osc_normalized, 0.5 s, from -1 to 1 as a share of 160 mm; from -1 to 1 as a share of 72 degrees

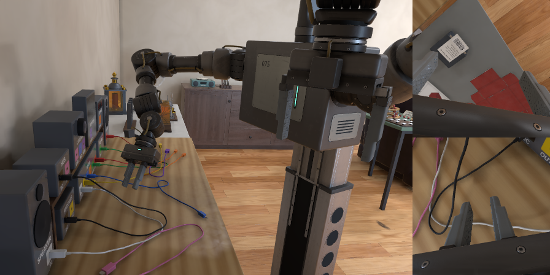R 518 -177 107, 49 44 -75, 67 -75 0, 25. L 414 397 414, 0 0 -100, -34 94 0, 110. Base. Camera 768 669 534, -49 -82 -29, -86 50 6

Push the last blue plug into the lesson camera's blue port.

[-0.667, 0.316, -0.085, 0.002, 0.001, 0.449, 0.55, 0.000, 0.000, 0.000, 0.000, 0.000, 0.000, -1.00, 0.000, 0.000, 0.000]
